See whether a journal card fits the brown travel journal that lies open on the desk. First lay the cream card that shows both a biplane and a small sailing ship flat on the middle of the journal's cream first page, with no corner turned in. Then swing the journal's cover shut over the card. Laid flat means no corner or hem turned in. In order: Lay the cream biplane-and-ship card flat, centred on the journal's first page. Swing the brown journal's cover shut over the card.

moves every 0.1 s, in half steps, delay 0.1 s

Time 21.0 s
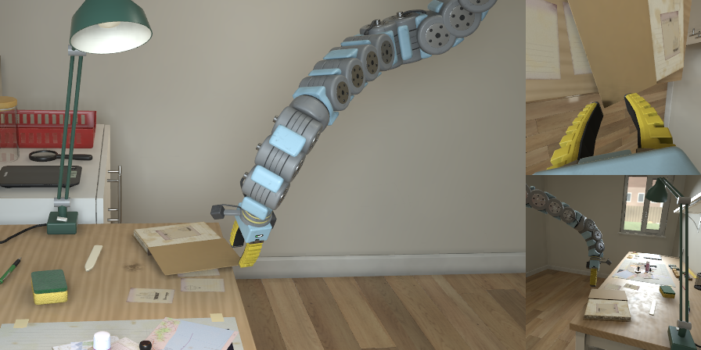C517 R497675671479587545463450578040e538582677

R500512500
R501524502
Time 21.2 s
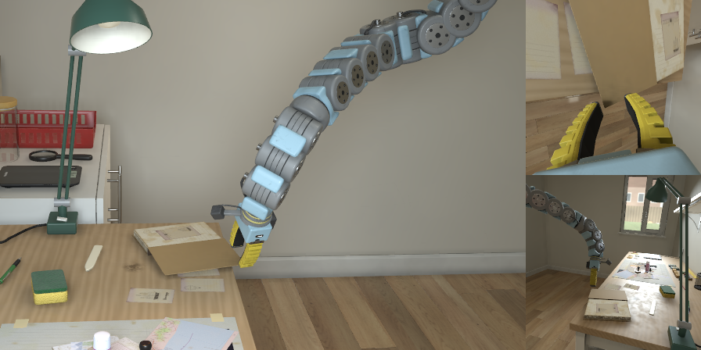C517 R497675671479587545463450578040e538583676

R502526504
R500522504
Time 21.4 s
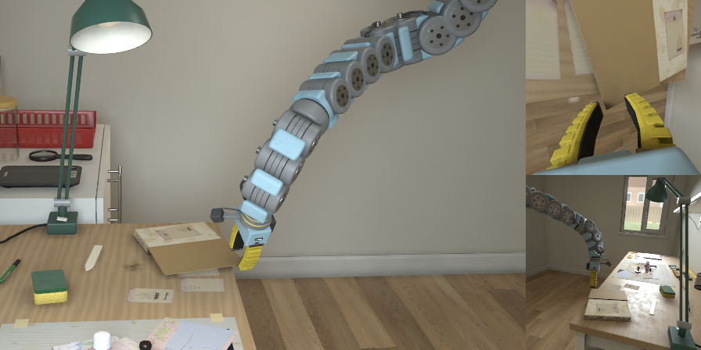C517 R497678671479587545463450578040e538586676

R496514509
R495506516
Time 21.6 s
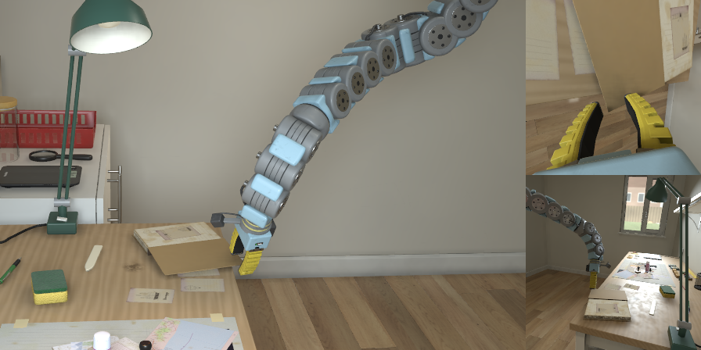C517 R497681672479587545463450578040e538588677

R494498514
R494492510
